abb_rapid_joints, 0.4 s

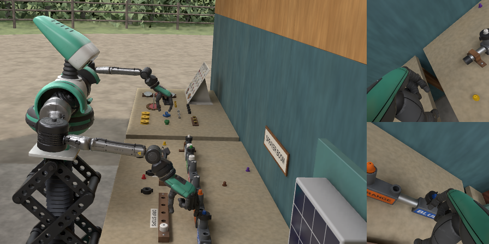R joints 54 87 -56 84 81 -47 14, 504 -569 950, 0 1 -100, 97 -23 0, 43, tips 15 7 124, 14 86 125, 6 44 74, -10 40 66, -22 39 60. L joints 74 100 -67 113 84 -54 17, 448 447 1030, 1 0 -100, -100 1 -1, 23, tips 15 -20 124, 15 -73 125, 7 -43 74, -10 -40 66, -21 -39 60. Torso joints 280. Base. Camera 408 -1854 1632, 6 96 -28, 100 -5 4
T_ROB_R: MoveAbsJ [53.7,86.9,-55.5,84.0,81.0,-46.8,13.7], vmax, fine, tool0;
T_ROB_R: g_MoveTo 43.3;
T_ROB_R: Set_thumb [15.2,6.7,124.3];
T_ROB_R: Set_index [13.8,86.5,125.5];
T_ROB_R: Set_middle [6.2,43.7,74.1];
T_ROB_R: Set_ring [-9.8,40.3,66.0];
T_ROB_R: Set_little [-21.6,38.8,59.6];
T_ROB_L: MoveAbsJ [73.7,100.1,-67.0,113.5,83.6,-54.1,17.1], vmax, fine, tool0;
T_ROB_L: g_MoveTo 22.7;
T_ROB_L: Set_thumb [14.6,-20.3,123.8];
T_ROB_L: Set_index [14.9,-72.9,125.3];
T_ROB_L: Set_middle [6.7,-43.2,74.2];
T_ROB_L: Set_ring [-9.6,-40.2,65.9];
T_ROB_L: Set_little [-21.0,-39.1,59.7];
Set_torso [280.0];
Set_base [0.0,0.0,0.0];

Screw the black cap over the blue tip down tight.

T_ROB_R: MoveAbsJ [55.7,80.9,-54.0,80.6,78.0,-49.8,12.1], vmax, fine, tool0;
T_ROB_R: g_MoveTo 41.9;
T_ROB_R: Set_thumb [15.1,6.9,124.3];
T_ROB_R: Set_index [15.7,84.8,125.9];
T_ROB_R: Set_middle [6.2,43.7,73.4];
T_ROB_R: Set_ring [-9.9,40.8,65.3];
T_ROB_R: Set_little [-21.4,38.8,59.7];
T_ROB_L: MoveAbsJ [73.7,100.1,-67.0,113.5,83.6,-54.2,17.2], vmax, fine, tool0;
T_ROB_L: g_MoveTo 23.0;
T_ROB_L: Set_thumb [14.7,-20.0,123.8];
T_ROB_L: Set_index [14.8,-73.3,125.3];
T_ROB_L: Set_middle [6.6,-43.3,73.7];
T_ROB_L: Set_ring [-9.7,-39.5,65.4];
T_ROB_L: Set_little [-21.6,-39.0,59.1];
Set_base [0.1,-0.1,0.0];
